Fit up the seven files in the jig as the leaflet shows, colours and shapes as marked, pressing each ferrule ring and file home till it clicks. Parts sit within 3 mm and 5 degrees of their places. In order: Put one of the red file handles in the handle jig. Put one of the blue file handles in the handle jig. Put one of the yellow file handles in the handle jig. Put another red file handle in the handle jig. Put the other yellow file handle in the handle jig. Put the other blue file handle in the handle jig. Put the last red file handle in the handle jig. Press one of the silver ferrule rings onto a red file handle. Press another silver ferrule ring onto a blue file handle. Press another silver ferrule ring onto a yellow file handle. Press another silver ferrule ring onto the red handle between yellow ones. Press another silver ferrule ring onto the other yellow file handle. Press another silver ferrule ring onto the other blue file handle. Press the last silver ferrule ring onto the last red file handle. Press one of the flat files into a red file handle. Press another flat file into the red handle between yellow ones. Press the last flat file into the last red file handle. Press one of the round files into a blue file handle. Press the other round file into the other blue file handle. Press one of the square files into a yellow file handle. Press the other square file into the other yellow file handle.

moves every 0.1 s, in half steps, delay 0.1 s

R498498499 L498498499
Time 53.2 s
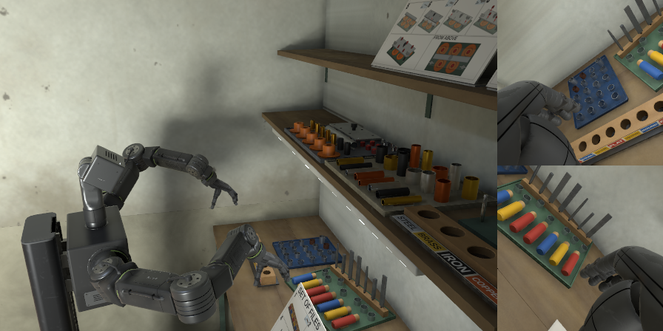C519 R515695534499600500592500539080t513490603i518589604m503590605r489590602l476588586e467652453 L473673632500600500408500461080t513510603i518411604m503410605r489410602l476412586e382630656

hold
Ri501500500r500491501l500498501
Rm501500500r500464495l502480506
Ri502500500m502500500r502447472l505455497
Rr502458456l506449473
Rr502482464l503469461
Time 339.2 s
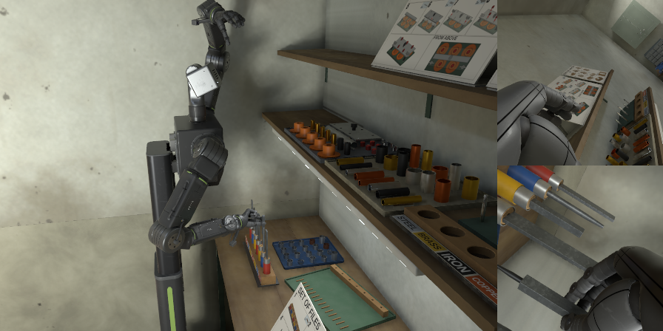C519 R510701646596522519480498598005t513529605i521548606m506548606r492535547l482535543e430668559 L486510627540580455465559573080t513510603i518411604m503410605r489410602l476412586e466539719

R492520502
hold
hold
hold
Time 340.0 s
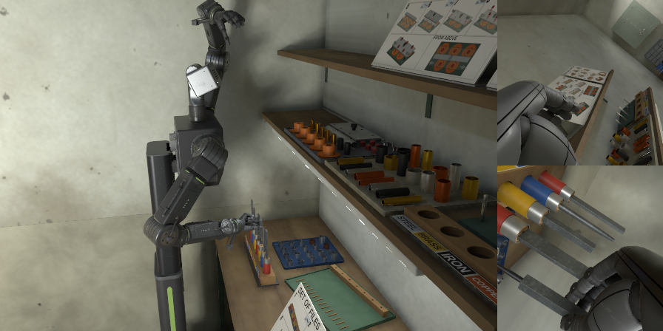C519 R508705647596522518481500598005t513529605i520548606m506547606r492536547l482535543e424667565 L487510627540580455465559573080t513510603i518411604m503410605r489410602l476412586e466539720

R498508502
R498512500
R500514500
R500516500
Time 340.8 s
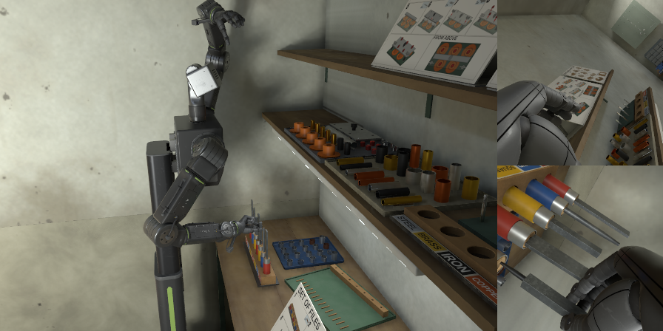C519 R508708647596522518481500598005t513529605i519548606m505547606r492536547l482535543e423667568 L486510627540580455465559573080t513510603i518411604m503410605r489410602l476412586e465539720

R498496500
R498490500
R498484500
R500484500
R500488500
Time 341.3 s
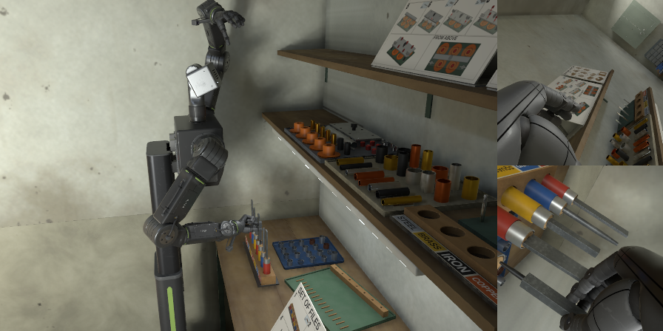C519 R508707647596522518481500598005t514529605i519548606m505547606r492536547l482535543e423667567 L487510627540580455465559573080t513510603i518411604m503410605r489410602l476412586e466539720

hold
Rt501519493i499490496
hold
hold
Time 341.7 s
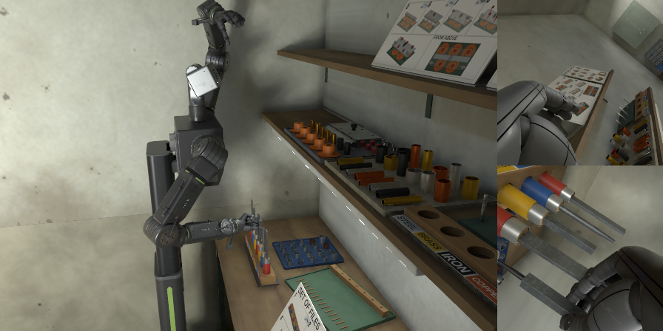C519 R508705647596522518482500598005t513529605i520548606m505547606r492536547l482535543e423667566 L487510627540580455465559573080t513510603i518411604m503410605r489410602l476412586e465539720

hold
hold
R500500500
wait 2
R502502498
R504504498
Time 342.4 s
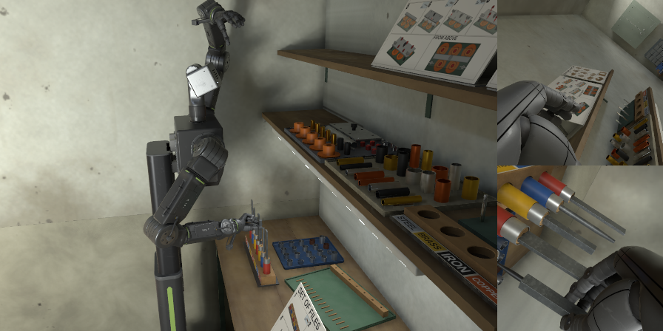C519 R508705647596522518481500598005t513529605i520547606m506547606r492536547l482535543e424667566 L487510627540580455465559573080t513510603i518411604m503410605r489410602l476412586e465539720

R504510498
R502512498
R500516498
R498514500
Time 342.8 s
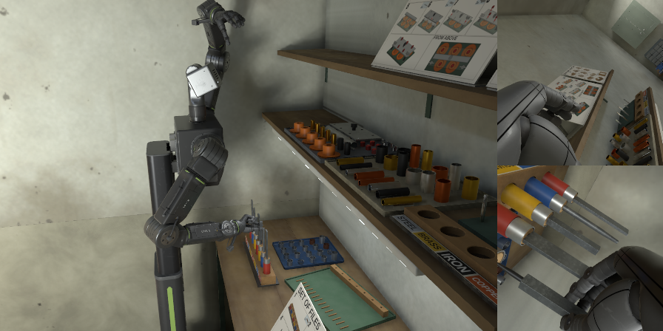C519 R509707647596522518481500598005t513529605i520547606m506547606r492536547l482535543e424668567 L487510627540580455465559573080t513510603i518411604m503410605r489410602l476412586e465539720

R498510500
hold
hold
hold
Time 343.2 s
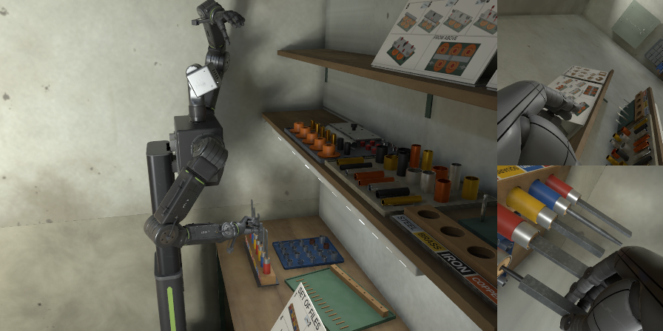C519 R509709647596522518481500598005t513529605i520547606m506547606r492536547l482535543e423668568 L487510627540580455465559573080t513510603i518411604m503410605r489410602l476412586e465539720

R500506500498498500500t502523490i497489495m499489494
R500514502498494502500t504534481i496483491m498484490
R500522502496492502500t505538477i496480490m498481489
R502526502496490502500i496480490m498481489
R502524500
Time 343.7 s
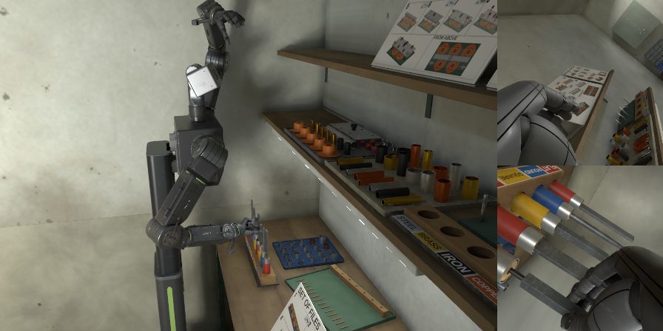C519 R509711647595523521479502598004t513530604i519548605m506547606r492536547l482535543e425669567 L487510627540580455465559573080t513510603i518411604m503410605r489410602l476412586e465539720

R502520500496494500500i496479489m498481488
R500516500
R500514502
R498514500
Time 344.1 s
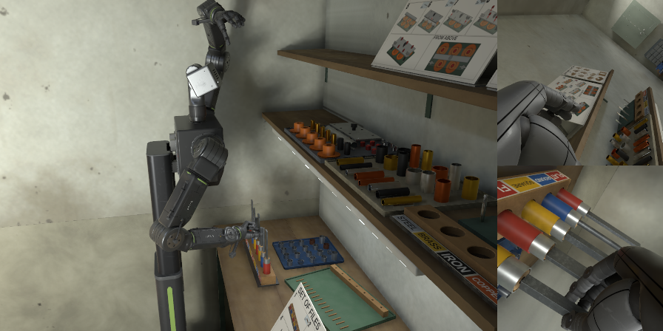C519 R509714647594524523475503597004t513530604i521547605m506547606r492536547l482535543e429670565 L487510627540580455465559573080t513510603i518411604m503410605r489410602l476412586e465539720

R500516500
R500520498
R502520498t508537477i495481490
R502522498
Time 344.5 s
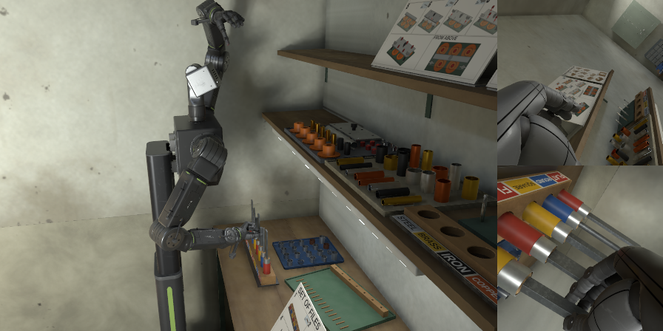C519 R509715648594523524475503597004t511530604i520547605m505547605r492536547l482535543e428670567 L486510627540580455465559573080t513510603i518411604m503410605r489410602l476412586e465539720

R502520498t509538477
R502520498
hold
hold
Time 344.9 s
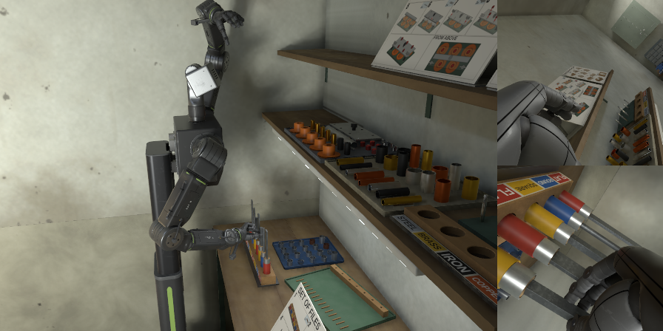C519 R509716648595523524475503597004t507529604i521546605m505547605r492536547l482535543e428671568 L486510627540580455465559573080t513510603i518411604m503410605r489410602l476412586e466539720

hold
R502506498t509530485i496486494m499485492
R500500500t503511497i499495498m500495498
R500498502t500499500i500501500m501500500
Rt500499500i501501500m501501500
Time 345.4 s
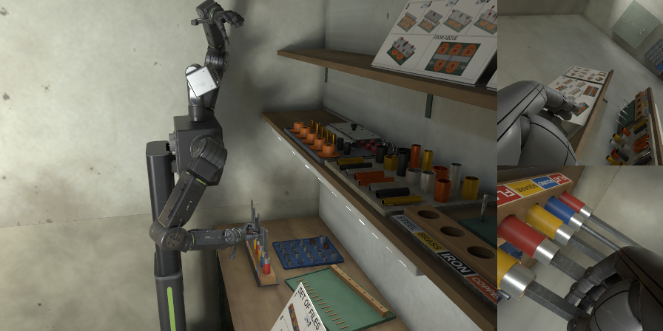C519 R509716648594523523475503597006t506528604i521547605m505547606r492536547l482535543e428671567 L486510627540580455465559573080t513510603i518411604m503410605r489410602l476412586e466539720

R500498500t500499500i500502500m500502500
R496496498500500500500t501499500i500502500m500503500
R484492495t502496500i500506500m500506500r500499501l500499501
R468486491502500500500t504491500i500511500m500510500r500500503l500500502
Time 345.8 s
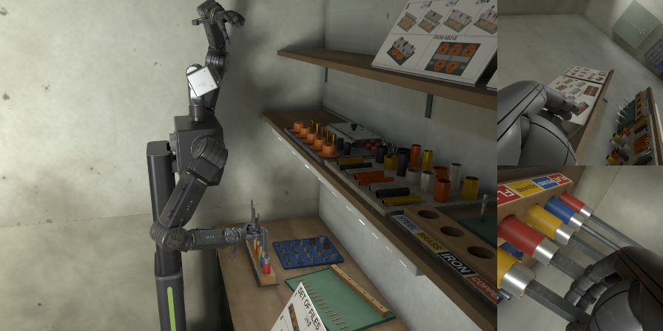C519 R509716648594524523475503597011t506526604i521550605m506550606r492536547l482535543e428671567 L487510627540580455465559573080t513510603i518411604m503410605r489410602l476412586e465539719

R445484486504502502500t505492500m500510500r500498505l500499503
R427484481506502504500t504495500i499506500r500499503l501498505
R419486479504502502500r500498503
R419486479498500498500t501500500r500499503l500500501
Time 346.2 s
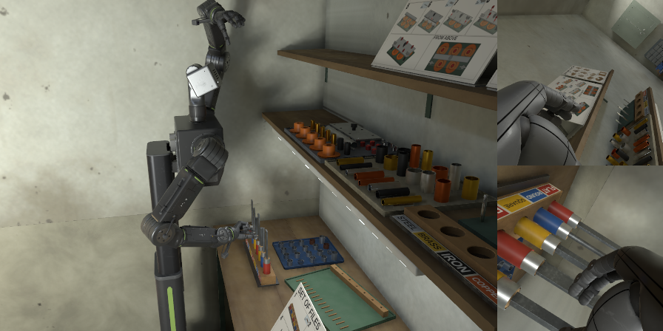C519 R500714646594525523476501597030t511518604i520560605m506561606r492534552l482533548e421665567 L487510627540580455465559573080t513510603i518411604m503410605r489410602l476412586e466539719

R429486483t501500500l500500502e448448500
R443488486r500500502e466458491
R466492491498500498500l500500501
R484496495
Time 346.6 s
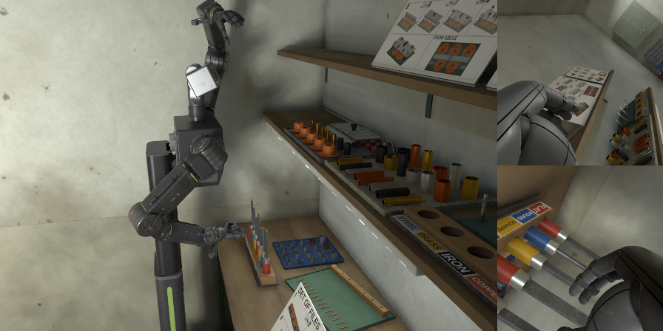C519 R489711643594524523476502597030t512518604i520560605m506561606r492533555l482533550e411656567 L486510627540580455465559573080t513510603i518411604m503410605r489410602l476412586e465539720

hold
hold
Rl501499501
hold
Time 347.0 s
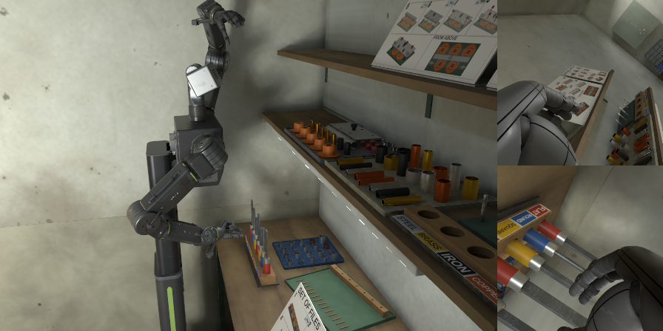C519 R487711642594524523476503597030t512518604i520560605m506561606r492534555l482533550e410655567 L487510627540580455465559573080t513510603i518411604m503410605r489410602l476412586e466539720

hold
hold
hold
hold
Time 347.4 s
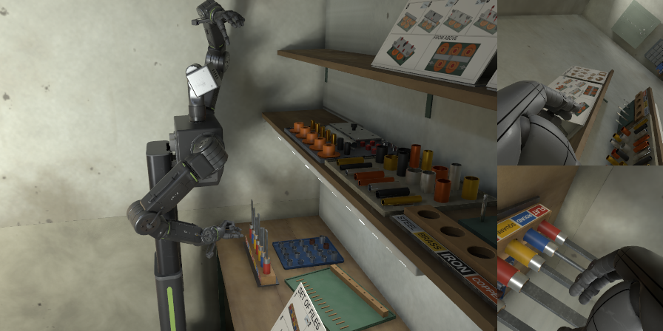C519 R487711642594524523476503597030t512518604i520560605m506561606r492533555l483532550e410655567 L486510627540580455465559573080t513510603i518411604m503410605r489410602l476412586e465539720

hold
hold
hold
hold
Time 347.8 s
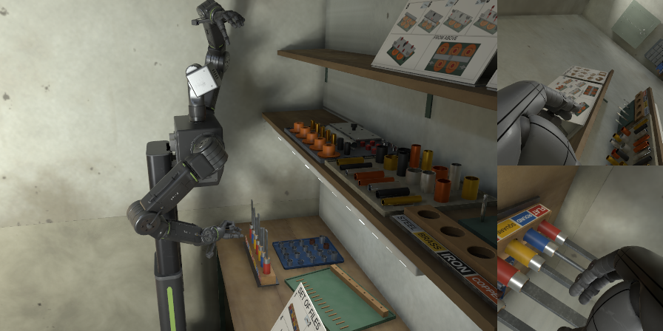C519 R487711642594524523476503597030t512518604i520560605m506561606r492533555l483532550e410655567 L486510627540580455465559573080t513510603i518411604m503410605r489410602l476412586e465539720

done
